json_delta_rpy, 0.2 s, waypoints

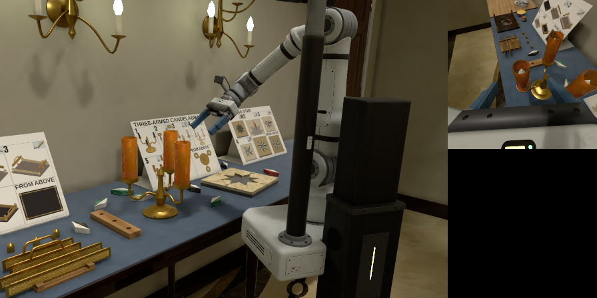R 307 299 1095, -21 75 -62, 96 28 1, 99. Base. Camera -933 681 1333, 91 -34 -23, -34 -94 4

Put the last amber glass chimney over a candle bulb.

{"arm": {"position": {"x": 7.4, "y": -31.6, "z": 23.7}, "rotation": {"roll": -0.1, "pitch": 0.0, "yaw": 0.1}, "grip": 0.92}, "base": {"forward": -0.1, "left": 0.0, "turn_left": 0.0}}
